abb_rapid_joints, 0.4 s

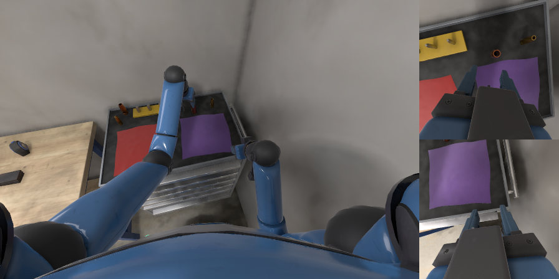R joints -11 -7 145 0 -103 0, 434 -145 1068, 55 11 -82, 19 -98 0, 49. L joints -12 40 82 0 -101 0, 695 80 1076, 34 -7 -94, -21 -98 0, 54. Torso joints 744. Base. Camera 102 -5 1656, 54 -2 -84, -5 -100 0
T_ROB_R: MoveAbsJ [-11.4,-7.1,144.6,0.1,-103.0,0.3], vmax, fine, tool0;
T_ROB_R: g_MoveTo 48.9;
T_ROB_L: MoveAbsJ [-12.4,39.8,81.5,0.1,-101.1,0.0], vmax, fine, tool0;
T_ROB_L: g_MoveTo 53.9;
Set_torso [743.9];
Set_base [0.0,0.0,0.0];

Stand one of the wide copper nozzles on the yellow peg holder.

T_ROB_R: MoveAbsJ [-11.8,-7.2,144.9,-0.3,-103.1,0.5], vmax, fine, tool0;
T_ROB_L: MoveAbsJ [-12.2,39.6,82.1,0.2,-101.3,-0.1], vmax, fine, tool0;
Set_base [19.6,-8.9,-0.6];
